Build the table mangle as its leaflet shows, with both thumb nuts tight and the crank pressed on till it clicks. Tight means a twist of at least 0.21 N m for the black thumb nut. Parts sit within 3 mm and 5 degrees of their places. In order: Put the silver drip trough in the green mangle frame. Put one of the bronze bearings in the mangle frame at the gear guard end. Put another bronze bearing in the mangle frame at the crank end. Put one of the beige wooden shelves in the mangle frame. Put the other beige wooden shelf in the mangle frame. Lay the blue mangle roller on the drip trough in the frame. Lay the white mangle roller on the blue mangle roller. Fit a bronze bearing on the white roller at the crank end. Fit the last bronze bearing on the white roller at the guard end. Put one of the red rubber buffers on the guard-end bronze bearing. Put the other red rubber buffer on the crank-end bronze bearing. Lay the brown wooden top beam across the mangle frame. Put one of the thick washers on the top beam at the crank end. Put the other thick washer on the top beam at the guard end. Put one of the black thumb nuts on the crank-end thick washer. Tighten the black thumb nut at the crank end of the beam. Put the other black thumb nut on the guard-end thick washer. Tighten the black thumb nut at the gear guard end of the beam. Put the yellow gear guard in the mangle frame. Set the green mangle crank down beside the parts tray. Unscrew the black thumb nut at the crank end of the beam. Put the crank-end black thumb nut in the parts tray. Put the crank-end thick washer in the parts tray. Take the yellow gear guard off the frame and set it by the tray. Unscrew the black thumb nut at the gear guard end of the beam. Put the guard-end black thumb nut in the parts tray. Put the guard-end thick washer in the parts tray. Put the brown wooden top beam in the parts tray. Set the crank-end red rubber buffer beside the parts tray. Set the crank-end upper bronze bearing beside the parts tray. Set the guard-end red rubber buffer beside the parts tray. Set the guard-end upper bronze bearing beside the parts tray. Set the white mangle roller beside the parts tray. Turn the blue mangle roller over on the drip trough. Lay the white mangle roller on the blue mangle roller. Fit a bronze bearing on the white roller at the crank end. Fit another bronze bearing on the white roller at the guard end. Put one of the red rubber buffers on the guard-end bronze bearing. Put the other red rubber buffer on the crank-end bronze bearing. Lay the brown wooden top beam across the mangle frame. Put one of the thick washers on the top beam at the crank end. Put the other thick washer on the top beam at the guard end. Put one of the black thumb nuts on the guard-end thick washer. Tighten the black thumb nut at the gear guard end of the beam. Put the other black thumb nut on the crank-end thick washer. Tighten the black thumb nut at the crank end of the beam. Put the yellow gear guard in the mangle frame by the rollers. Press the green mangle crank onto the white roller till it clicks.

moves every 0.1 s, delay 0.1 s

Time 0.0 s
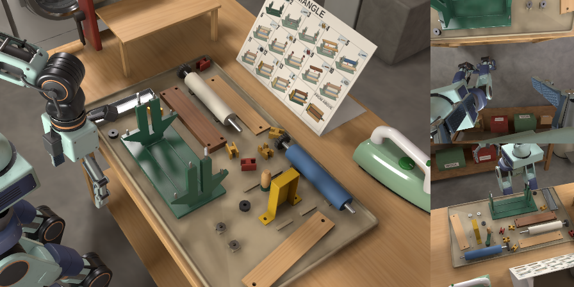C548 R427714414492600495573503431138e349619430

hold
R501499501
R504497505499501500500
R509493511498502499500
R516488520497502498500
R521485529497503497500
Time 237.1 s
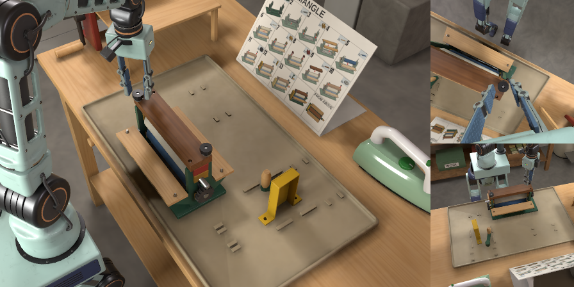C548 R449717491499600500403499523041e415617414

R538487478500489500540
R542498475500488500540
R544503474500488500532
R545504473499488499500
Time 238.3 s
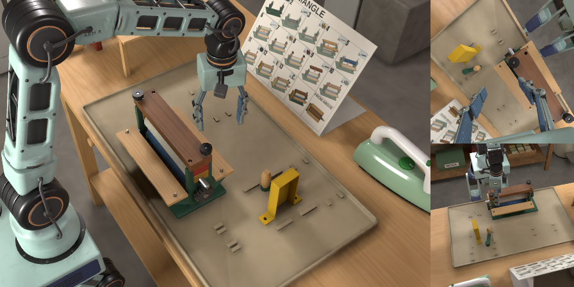C548 R507716457498600500405498469084e433621417

R545503473500489499500e525510508
R545504473500488499500
R544507474500488499500
R542512476500489499500
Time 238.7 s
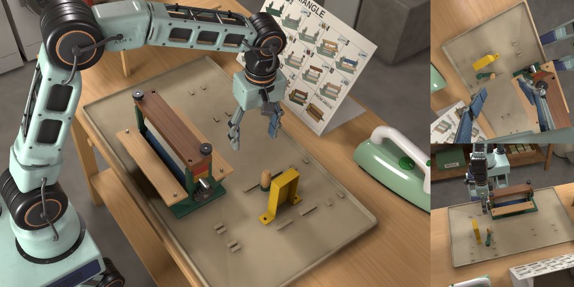C548 R524717447498600500411498455084e445626420

R536519480500489499500
R525525485500490499500
R514525492500493499500
R507521496500495499500
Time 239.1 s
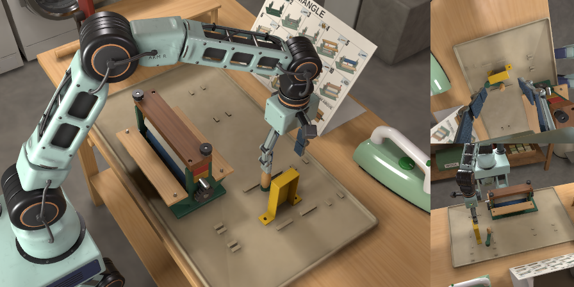C548 R538727438498600500419499441084e456633420

R502514499
R501508499
R500504500
R500502500500500500500
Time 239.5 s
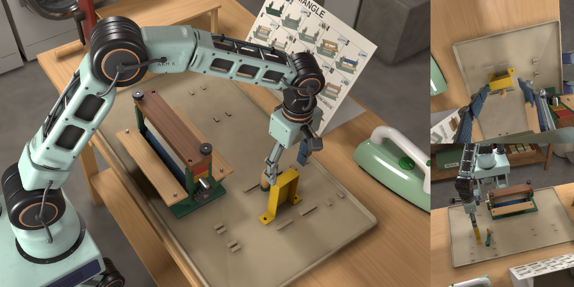C548 R539731438499600500421499439084e458634421

R500501500
hold
hold
hold
R500508502500499500500
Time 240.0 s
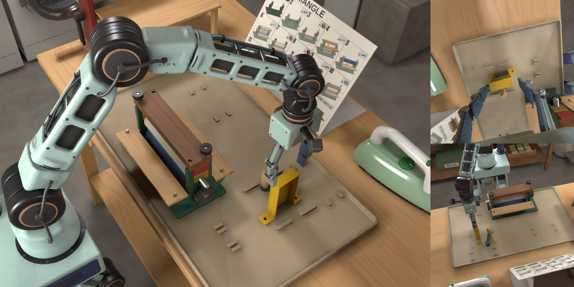C548 R539732438499600500421499439084e458634421

R501517504
R501522504500499500500
R500521502
R500515500500499499500
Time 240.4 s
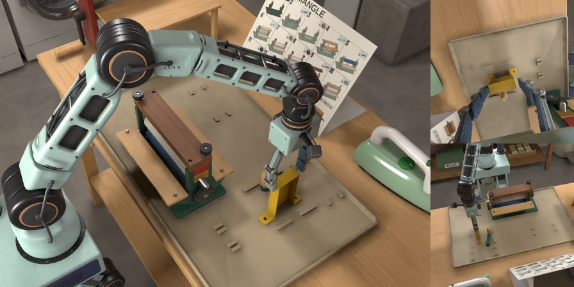C548 R539740439499600500422499438084e460636422

R500509500
R500504500
R500502500
R500501500
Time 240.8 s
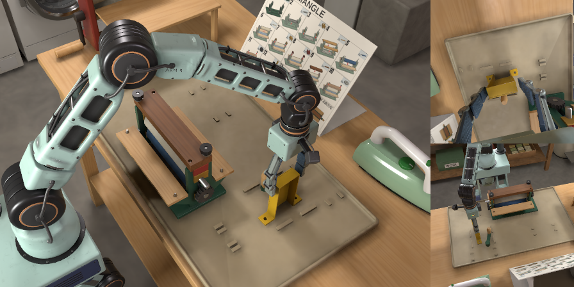C548 R539743439499600500422499437084e461636422

R500501500500500500460
R500500500500500500460
R500500500500500500460
R500500500500500500460
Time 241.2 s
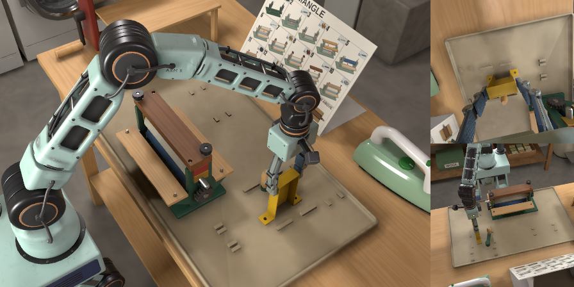C548 R539743439499600500422499437067e461636422

R500500500500500500490
R500500500500500500490
R500499500500500500490
R500493500
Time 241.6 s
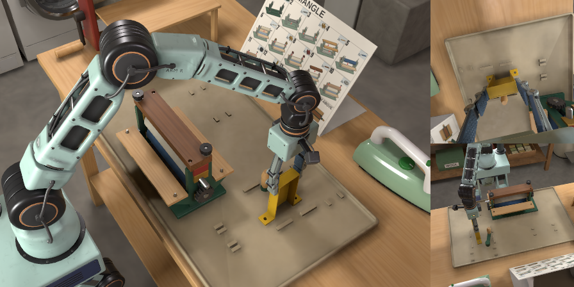C548 R539743439499600500422499437067e461636422

R500485500
R500474500
R500465500
R500455500
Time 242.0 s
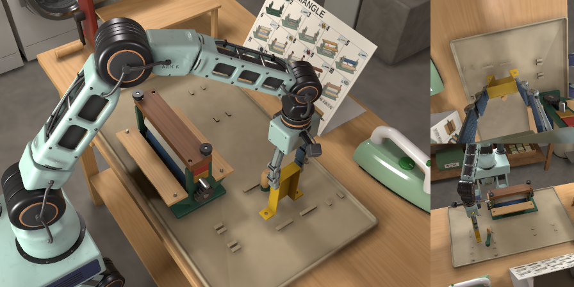C548 R539733439499600500422499437067e458634421

R500449500500501500500
R500447500
R500447500
R500447501
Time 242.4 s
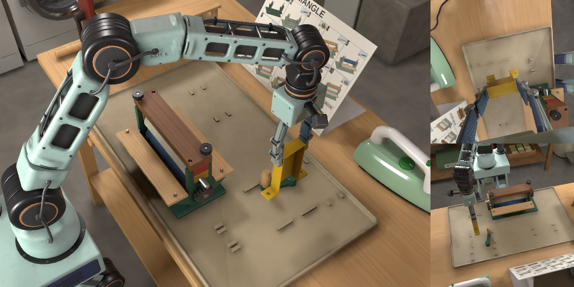C548 R539707439499600500422500438067e454631419

R498448502500501500500
R491450507
R481455513
R470467521
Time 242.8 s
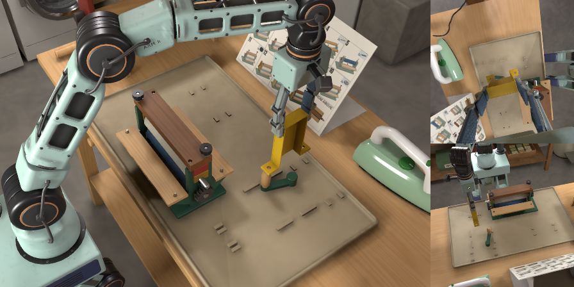C548 R535689442499600500421500439067e451629419

R462481527500501500500
R458492531
R457497532
R456500532
